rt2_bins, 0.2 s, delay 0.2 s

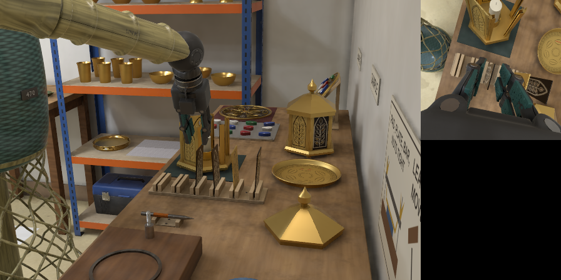R 681 44 161, -6 38 -92, 99 15 0, 30. Base. Camera 1130 -951 502, -37 88 -31, 93 38 -2

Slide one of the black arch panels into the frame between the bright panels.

0 128 128 128 128 128 128 187 128 128 128
